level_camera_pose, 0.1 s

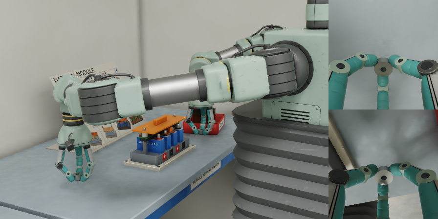R 123 482 1680, 0 100 0, 97 0 26, 21, tips 0 -18 146, 17 9 146, -16 9 146. L -250 480 1249, 1 100 0, -85 1 -52, 21, tips 0 18 146, 16 -9 145, -16 -10 145. Base. Camera 1392, -1 23 97, 100 2 0
R531620670500600500597500526021t500500500i500500500m500500500 L438620562501600500415501448021t500500500i500500500m500500500 B500500500

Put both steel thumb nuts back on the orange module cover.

R530611670500600500583500556006t500510496i486492493m514493493 L444609570501600500425501434006t500486493i483510491m517510490
